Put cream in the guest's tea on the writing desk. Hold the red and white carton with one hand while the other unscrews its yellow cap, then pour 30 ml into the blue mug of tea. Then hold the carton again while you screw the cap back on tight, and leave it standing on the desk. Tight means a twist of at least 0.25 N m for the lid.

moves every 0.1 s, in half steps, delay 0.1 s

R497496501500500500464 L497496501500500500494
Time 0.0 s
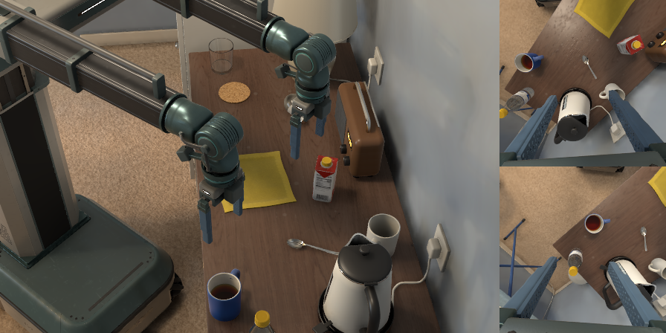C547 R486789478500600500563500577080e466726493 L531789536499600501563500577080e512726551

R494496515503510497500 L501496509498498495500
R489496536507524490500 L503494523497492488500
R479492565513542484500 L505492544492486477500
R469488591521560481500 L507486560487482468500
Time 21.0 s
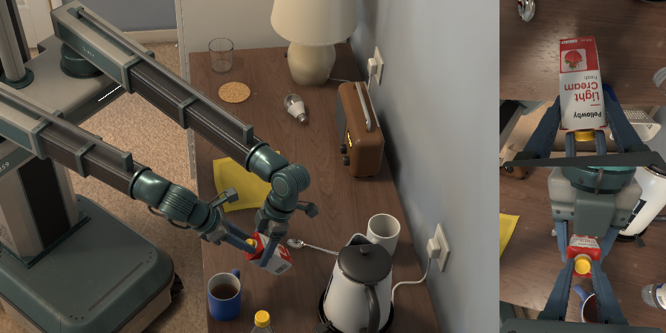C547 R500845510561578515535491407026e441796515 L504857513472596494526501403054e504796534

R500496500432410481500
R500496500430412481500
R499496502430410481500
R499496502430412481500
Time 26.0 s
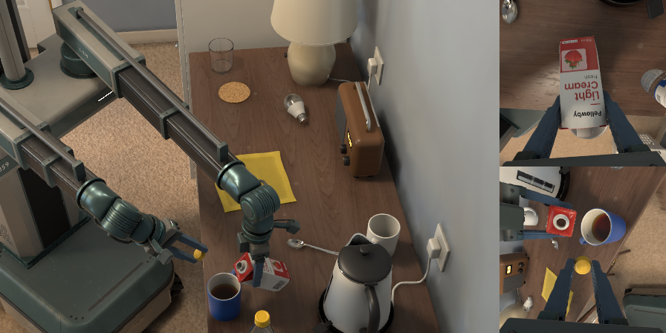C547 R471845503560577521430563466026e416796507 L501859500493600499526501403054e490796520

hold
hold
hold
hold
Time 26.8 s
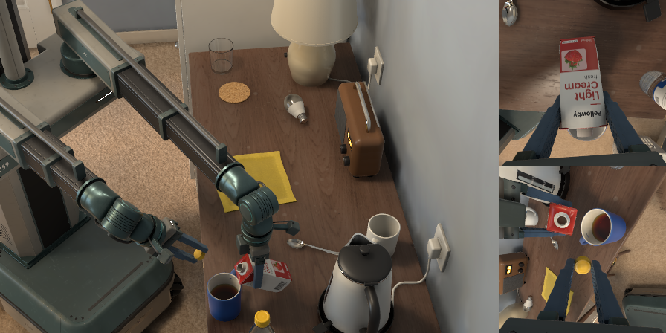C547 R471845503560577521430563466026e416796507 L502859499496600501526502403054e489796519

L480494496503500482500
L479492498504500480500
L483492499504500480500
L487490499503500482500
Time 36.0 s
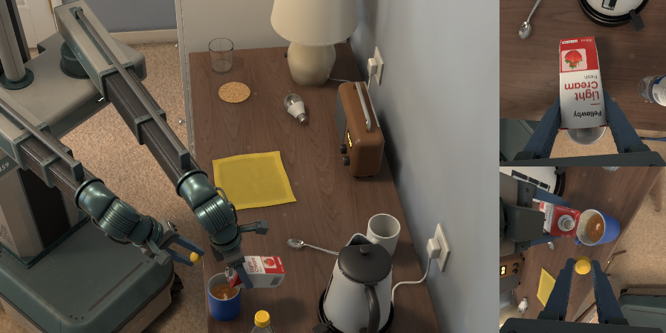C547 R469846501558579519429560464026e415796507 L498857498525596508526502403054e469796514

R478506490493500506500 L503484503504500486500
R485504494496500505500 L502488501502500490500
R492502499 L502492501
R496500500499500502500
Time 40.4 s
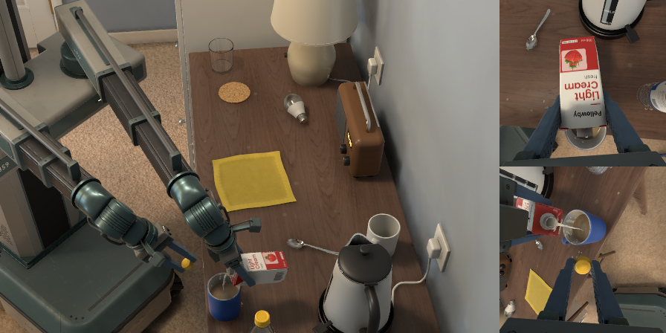C547 R464849499554583514426554461026e413796508 L499855498536593511526502403054e464796513

R539476526513500486500 L491516501492500529500
R538478523512500488500 L496516500490500537500
R520484513508500492500 L501510503490500537500
R506490507 L511504505493500532500
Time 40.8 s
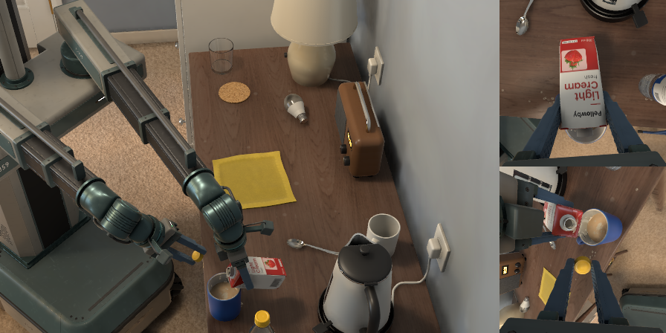C547 R471846502559578520430562465026e416796508 L498858498516599506526502403054e472796515

L518500508493500525500
L513498506496500515500
L506496502
hold
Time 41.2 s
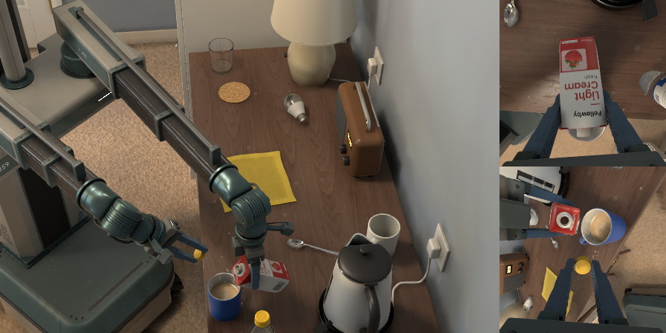C547 R471845503560578521430563466026e416796507 L501859499500600502525502403054e486796518

hold
hold
hold
hold
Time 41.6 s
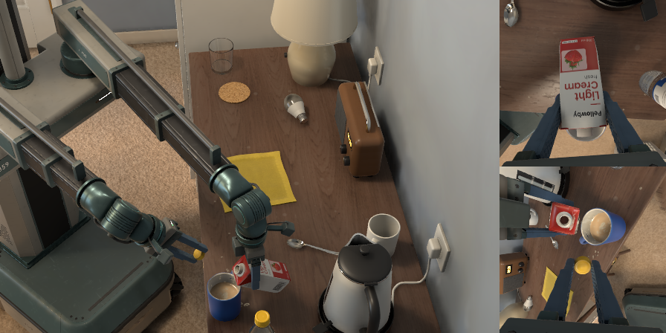C547 R471845503560578521430563466026e416796507 L501859499500600502525502403054e486796518

hold
hold
hold
hold
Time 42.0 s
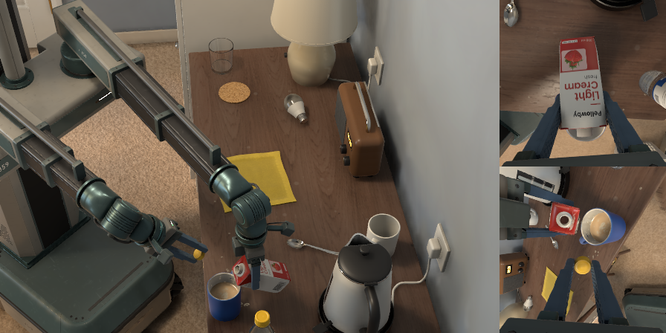C547 R471845503560578521430563466026e416796507 L501859499500600502525502403054e486796518

hold
hold
hold
hold
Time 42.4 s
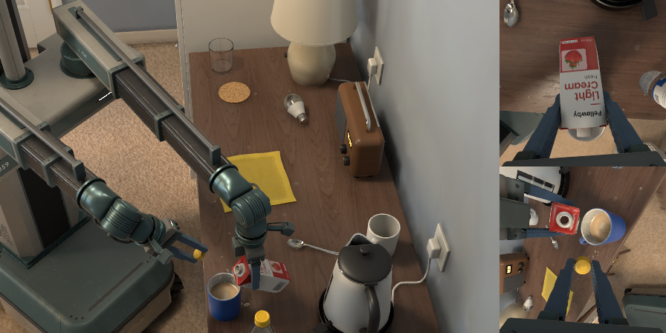C547 R471845503560578521430563466026e416796507 L501859499500600502525502403054e486796518

R509496504 L503496512498500504500
R519496506 L507496525499500508500
R536496511499502497500 L511494535496500514500
R548496514 L511494540496500515500
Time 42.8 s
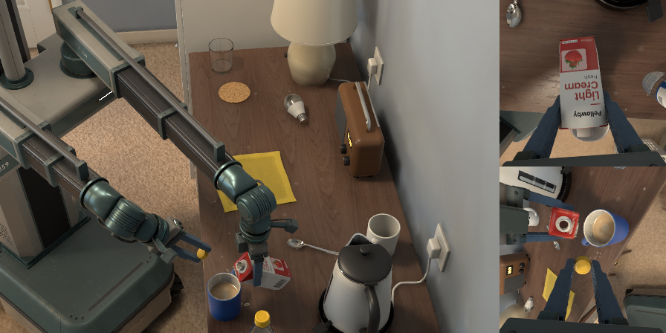C547 R474845503560577521430563466026e418796508 L502859502496600501525502403054e488796520

R558494516497502497500 L513492540496498515500
R560494517497504497500 L510490537496500515500
R564492519498504495500 L510490533496500514500
R566492518500504496500 L508492527498500510500
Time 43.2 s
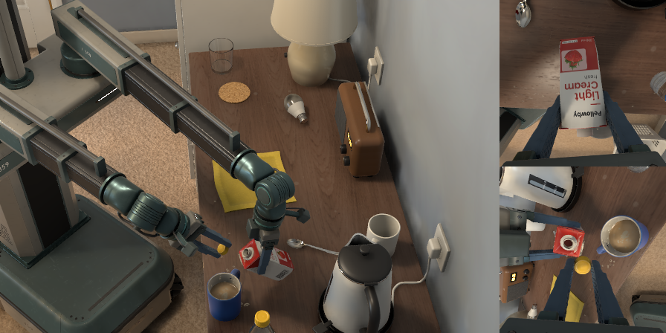C547 R486844507562577518431564466026e427796511 L504858510484599497525501403054e496796529

R557492514500502496500 L505492518499500506500
R543494512499502497500 L502492510498500504500
R525496508498500499500 L499494506498500504500
R511500505 L497494503
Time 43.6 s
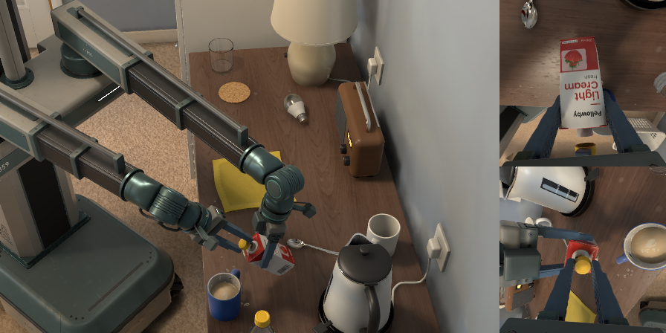C547 R498844509563576517431565467026e438796514 L505858513478598496525502403054e501796533

R502500501498498499500
R499498502 L498496499500500500500
hold
hold
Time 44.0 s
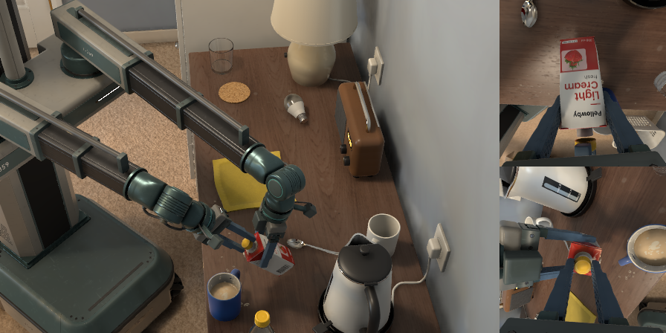C547 R498844510563576516431564466026e439796514 L505858513478597496525502403054e502796533

hold
hold
hold
hold
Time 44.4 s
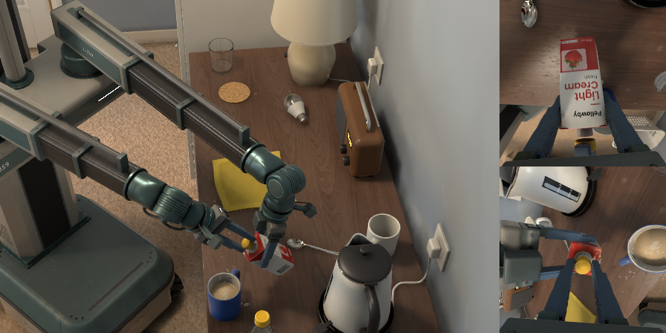C547 R498844510563576516431564466026e439796514 L505858513477597496525502403054e502796533

hold
hold
R499498502499500502500 L499494502500500500500
R501500503 L499494502499500502500
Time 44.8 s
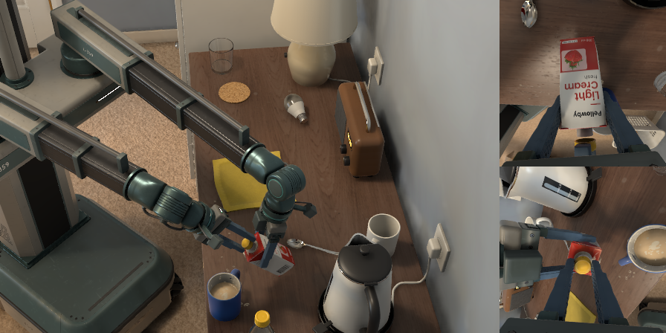C547 R498844509563576516431564466026e439796514 L505858513477597496525502403054e502796533

R504502502497498501500 L499494502
R504500502497498501500 L499494502499500502500
R503500503497498501500 L497494501499500502500
L499494502499500502500
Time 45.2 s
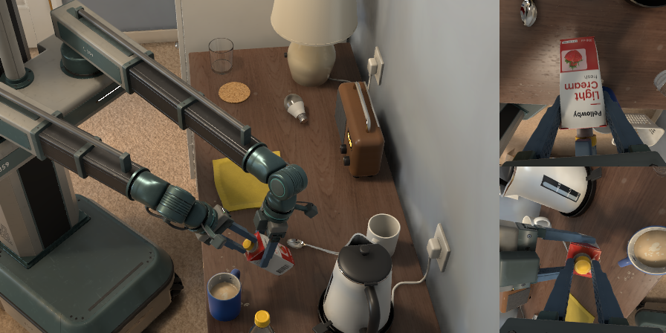C547 R499845510561577516431562464026e440796514 L505857513476597495525502403054e503796534

R501500503499500502500 L497494501
hold
hold
hold
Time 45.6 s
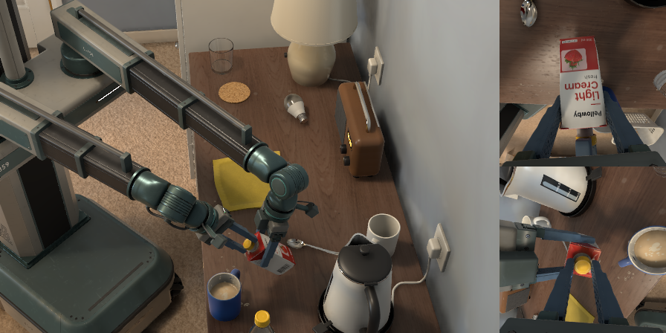C547 R499845510561577516430562464026e441796514 L506857513475597495525501403054e503796534

hold
hold
R497496501500500500500 L497496501501500498500
R495494502501502498500
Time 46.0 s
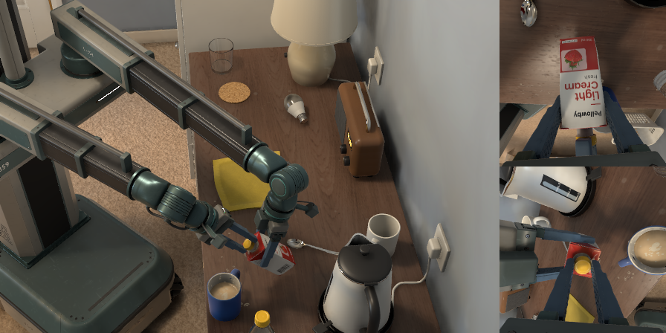C547 R499845510561578516430562464026e441796514 L505857513475597495525501403054e503796534

R493492501502502496500 L499496502502500496500
hold
R496494500 L500496500
hold
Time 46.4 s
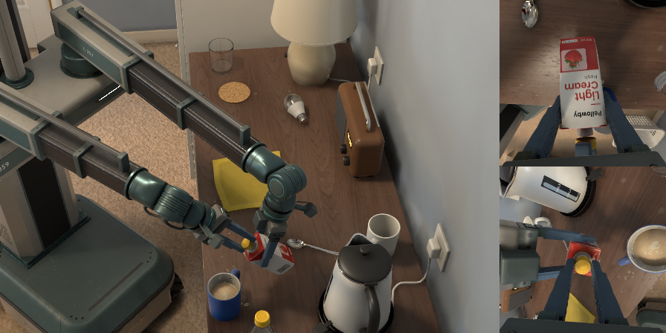C547 R498844510562577516431563465026e439796514 L505857513477597496525502403054e502796533

hold
hold
hold
hold
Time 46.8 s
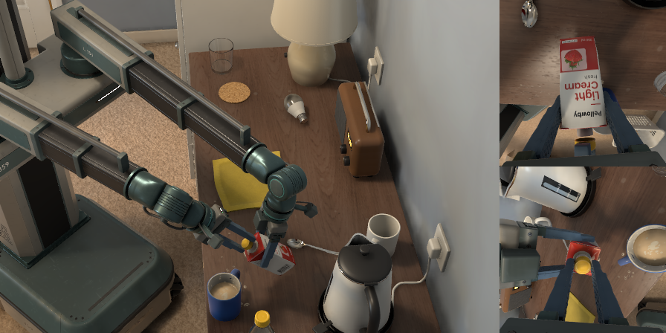C547 R498844510562577516431563465026e439796514 L506857513477597496525502403054e502796533

hold
hold
R500496500501500498500 L497496503
L495494502499500502500
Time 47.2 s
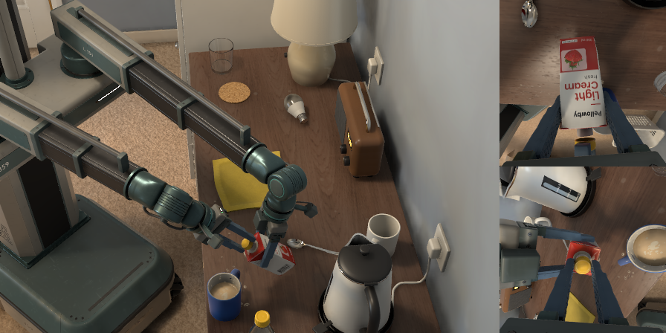C547 R498844510562577516431563465026e439796514 L505857513477597496525502403054e502796533

R499496502
R499496502
R499496502
hold
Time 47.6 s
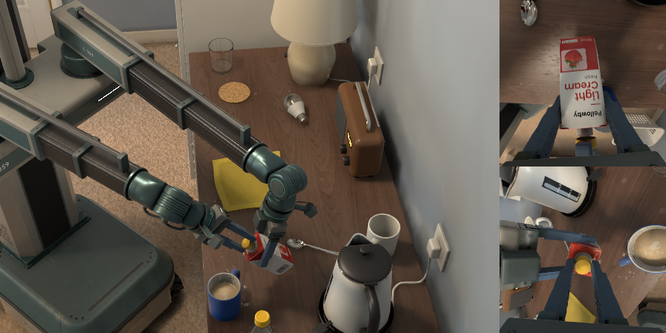C547 R499844509563576516431564465026e439796514 L505857513476597496525502403054e502796534

hold
hold
hold
hold
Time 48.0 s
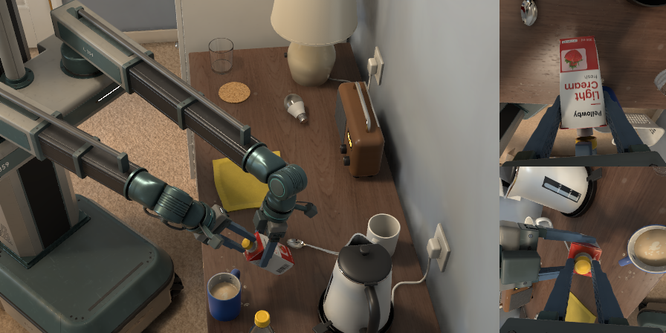C547 R499844510563576516431564465026e439796514 L505857513476597496525502403054e502796534

hold
R499498502500500500500
R499498502499500502500 L500494500
R501500503 L500494500499500502500
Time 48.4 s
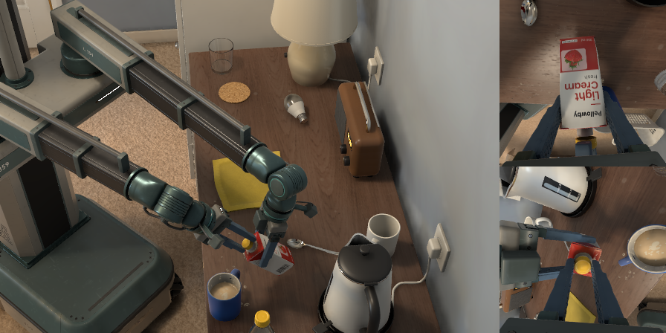C547 R499844510562576516431564465026e439796514 L505857513476597496525502403054e502796534

R503500503499498502500 L498494499
R504500502 L498494499499500502500
R502498501497498501500 L497494501
R499498502
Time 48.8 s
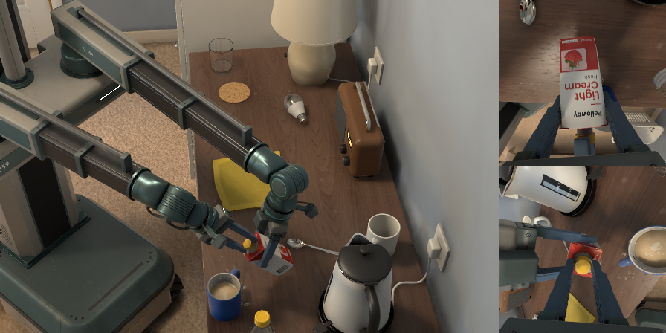C547 R500845510561577516430562464026e441796514 L505857512474596495525502403054e503796533

hold
hold
hold
hold
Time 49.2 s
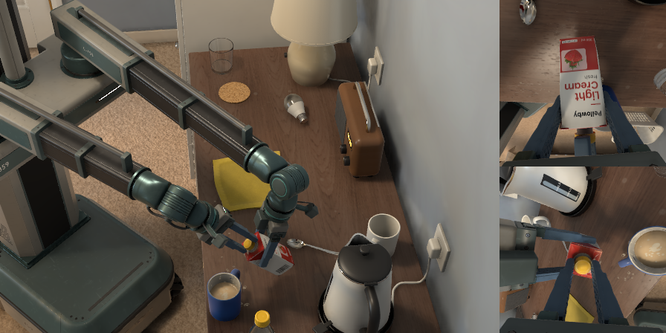C547 R500845510561578516430562463026e441796514 L505857513474596495525502403054e503796534

hold
hold
hold
R501498503 L497494501499500502500
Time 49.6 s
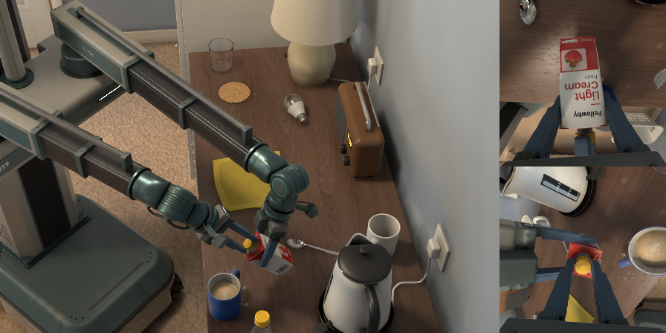C547 R500845510561578516430562463026e441796514 L505857513474596495525502403054e503796534

R501500503504506502500
R501500503527534507500
R499498502553568514500
R499498502565586517500
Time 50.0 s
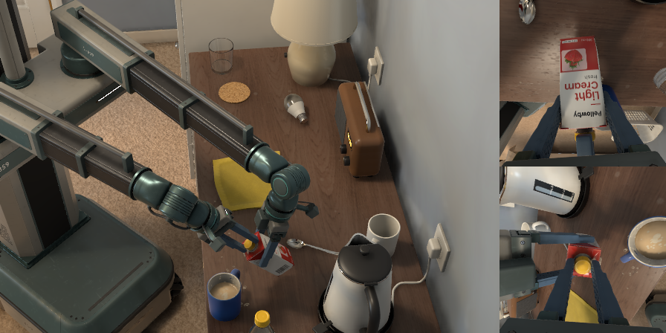C547 R500845510560578516424563483026e442796514 L505857513473596495525502403054e504796534

R499498502566590518500
R499498502568590519500
R500498500568588519500
R500498500568590519500
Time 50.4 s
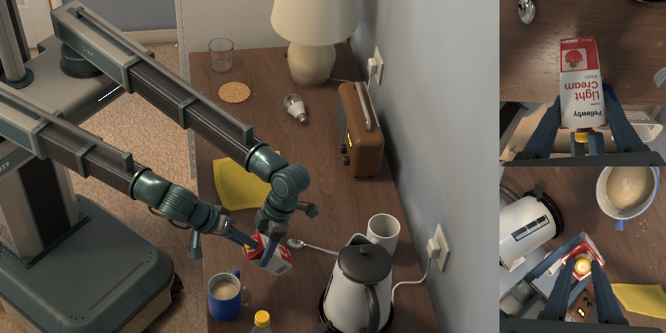C547 R500845510560578516431541559026e442796514 L505857513473596494525501403054e504796534

R500498500568590519500
R499498502568590519500
R500498500566590518500
R500498500566590518500
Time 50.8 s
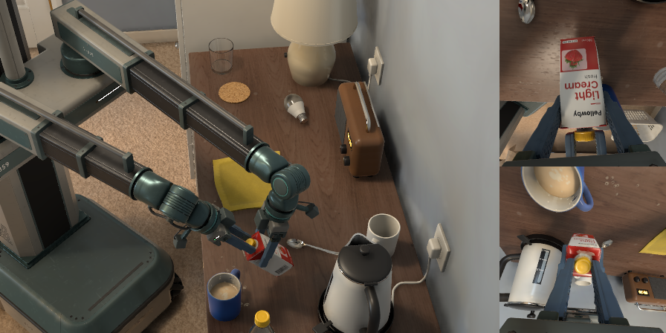C547 R500845510560578516482493598026e442796514 L505857513473596494525501403054e504796534

R500498500566590518500
R500498500568590519500
R498498499568590519500
R498498499568588519500 L499494502500500500500
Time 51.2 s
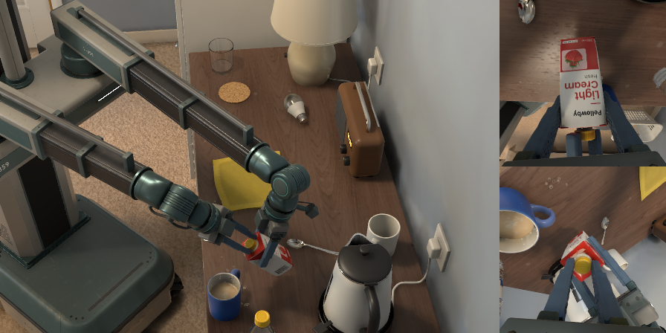C547 R500845510560578516545450574026e442796515 L505857513473596495525502403054e504796534

R498498499568590519500
R498498499568590519500
R497498501568588519500 L498496504
R498498499568588519500
